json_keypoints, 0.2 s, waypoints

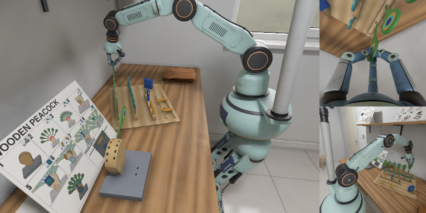R 691 -149 210, 20 -28 -94, 92 37 9, 0, tips 0 -11 146, 5 4 145, -5 4 145. Base. Camera 315 909 595, 8 -85 -52, -99 -10 2
{"arm": {"points": [666.5, -115.1, 322.3, 681.7, -152.6, 208.9, 700.2, -145.2, 210.7], "thumb": [0.0, -11.0, 145.6], "index": [5.2, 3.7, 144.6], "middle": [-4.6, 3.8, 145.2]}, "base": [0.0, 0.0, 0.000]}

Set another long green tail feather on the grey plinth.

{"arm": {"points": [635.7, -105.9, 362.0, 634.4, -146.4, 246.1, 682.6, -128.0, 250.8], "thumb": [0.0, 15.2, 127.9], "index": [-24.5, -14.3, 116.9], "middle": [24.4, -14.5, 116.5]}}
